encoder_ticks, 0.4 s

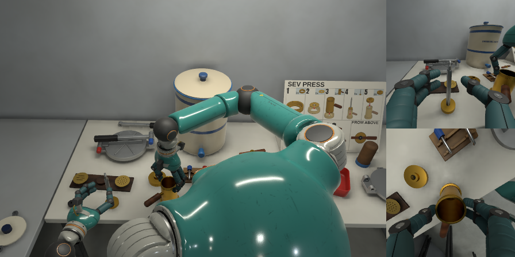R joints 88 28 -73 107 80 -91 -111, 358 28 109, 0 0 -100, -89 -46 0, 47, tips 0 -33 145, 12 30 146, -12 31 147. L joints -6 23 14 123 -88 47 -150, 415 240 138, 75 -66 -10, -66 -75 -1, 38, tips 0 28 145, 12 -27 147, -12 -27 147. Torso joints 469. Base. Camera -262 311 906, 66 -40 -64, -51 -86 1
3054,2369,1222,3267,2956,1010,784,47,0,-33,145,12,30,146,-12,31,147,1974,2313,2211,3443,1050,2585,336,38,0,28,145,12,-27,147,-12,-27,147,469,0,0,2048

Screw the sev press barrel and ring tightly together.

3050,2368,1219,3264,2952,1013,784,32,0,-16,141,12,16,143,-12,16,142,1981,2311,2204,3436,1044,2583,336,38,0,28,145,12,-27,147,-12,-27,147,469,0,0,2048
